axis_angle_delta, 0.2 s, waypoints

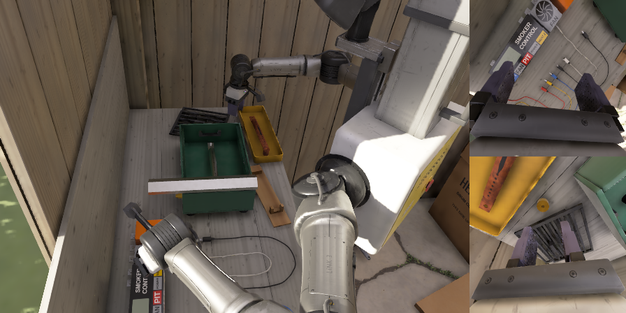R 617 -168 122, 1 6 -100, -27 96 5, 38. L 240 483 249, 40 -23 -89, -20 -97 16, 94. Base. Camera -161 768 965, 47 -58 -66, -74 -67 6

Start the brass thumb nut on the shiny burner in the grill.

right position: 0.2 -0.4 -3.9; rotation: -0.35 0.02 0.94 7.2; gripper: 4.1
left position: 0.0 0.0 0.0
